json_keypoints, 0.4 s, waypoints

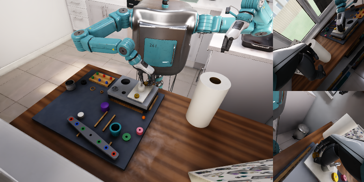R 401 -57 98, 0 0 -100, 16 99 0, 16, tips 9 31 124, 23 60 125, 6 63 125. L 329 298 280, 0 0 -100, -87 50 0, 12, tips 17 -27 106, 18 -66 108, 7 -43 74. Base. Camera 1066 -28 650, -72 -9 -68, -14 99 2
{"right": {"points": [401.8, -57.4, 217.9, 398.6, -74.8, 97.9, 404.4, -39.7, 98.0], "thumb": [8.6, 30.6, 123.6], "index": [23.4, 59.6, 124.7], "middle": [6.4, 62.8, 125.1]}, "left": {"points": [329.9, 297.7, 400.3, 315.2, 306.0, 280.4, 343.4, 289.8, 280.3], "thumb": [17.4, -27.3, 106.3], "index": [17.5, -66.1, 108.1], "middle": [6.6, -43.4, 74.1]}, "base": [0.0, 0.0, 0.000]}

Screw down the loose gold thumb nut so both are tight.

{"right": {"points": [401.5, -57.2, 217.9, 399.7, -67.5, 97.9, 403.5, -46.7, 97.9], "thumb": [25.6, 65.6, 107.6], "index": [20.4, 44.0, 118.2], "middle": [5.3, 45.5, 117.0]}, "left": {"points": [330.0, 298.2, 400.2, 315.7, 306.8, 280.2, 344.0, 290.1, 280.1], "thumb": [17.4, -27.0, 106.8], "index": [18.1, -66.1, 108.1], "middle": [6.6, -43.6, 73.6]}, "base": [0.2, 0.3, 0.000]}
